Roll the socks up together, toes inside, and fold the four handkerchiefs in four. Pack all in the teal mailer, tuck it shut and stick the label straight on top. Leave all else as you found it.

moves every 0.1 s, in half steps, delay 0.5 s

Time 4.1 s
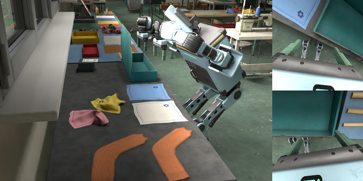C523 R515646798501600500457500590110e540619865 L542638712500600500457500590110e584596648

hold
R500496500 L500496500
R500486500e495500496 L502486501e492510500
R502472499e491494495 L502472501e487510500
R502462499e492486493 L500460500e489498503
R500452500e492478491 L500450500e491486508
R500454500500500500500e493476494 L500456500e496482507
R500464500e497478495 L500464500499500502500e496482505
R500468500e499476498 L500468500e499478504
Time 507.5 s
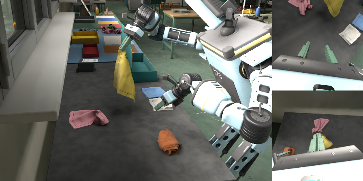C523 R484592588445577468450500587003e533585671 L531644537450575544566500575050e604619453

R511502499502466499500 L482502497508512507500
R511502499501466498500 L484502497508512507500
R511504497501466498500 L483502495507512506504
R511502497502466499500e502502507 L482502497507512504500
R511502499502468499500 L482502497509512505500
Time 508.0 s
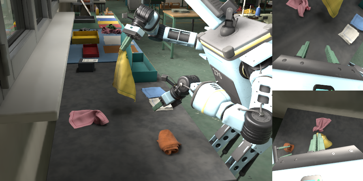C523 R485592588450578462439499579003e533586672 L529645537451572549570499571055e605619453

R511502499502468501500 L484502497508512507500
R513506500502466499500 L484504497507512506505
R513502500501466498500 L482502497507512506500
R512502501501466498500 L483502495507512504500
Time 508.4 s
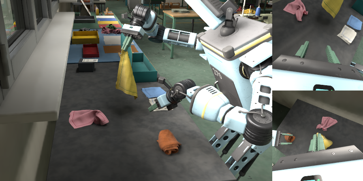C523 R487593587462578451420499561003e534589674 L525645536453567557577499564059e606620452

R512502501502468499500 L485502496507512504500
R513502500502468499500 L484502497508512507504
R513502500502466499500 L484504497508512507500
R512502501502466499500 L485502496507512504500
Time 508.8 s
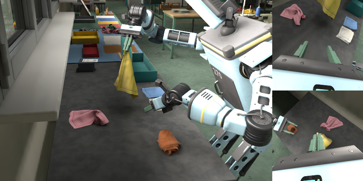C523 R490593587476579444408499539003e534590675 L521646535456562565582499557064e606621453

R512502501502468499500 L483502495507512504500
R512504501502468499500 L484502497507510506500
R508510500502476501500 L487502500505508504500
R504516501502484501500 L492502500504506501503
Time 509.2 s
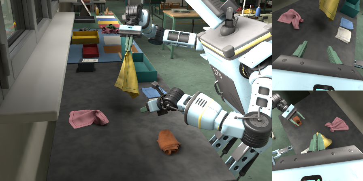C523 R493594587491580441401500515003e533591673 L517646535460556573587499549068e605624455

R504518501500488500500 L495504503502504501500
R504520501500490500500 L495504503502504501500
R504518501502490501500 L493502502502504501500
R502518501502488501500 L494502500502504501500
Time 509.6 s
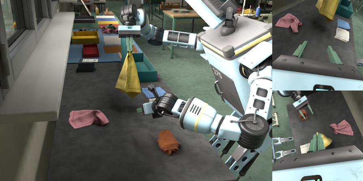C523 R495594588506581442400500490003e532592669 L514646534464550579591500541068e603627457

R502518501502488501500 L493502502501504502500
R502518501502490501500 L493504502502504501500
R502510501500494500500 L498502501502502501500
hold
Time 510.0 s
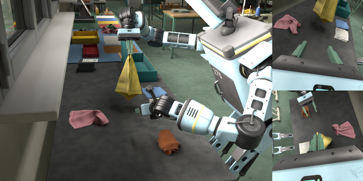C523 R496598588511581443402500481003e532594669 L513647534467549581593500538071e601629459

hold
R500500500
hold
hold
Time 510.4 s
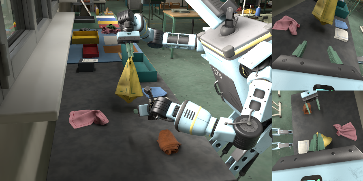C523 R496602588515582445404500474003e532596668 L511647535469547583594500535071e599630460

hold
hold
hold
hold
hold
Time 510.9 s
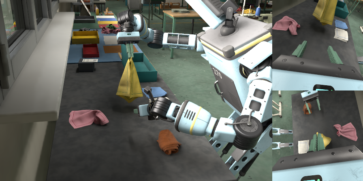C523 R496602588515582445404500473003e532596668 L511647535469547583594500535071e599630460

hold
hold
hold
hold
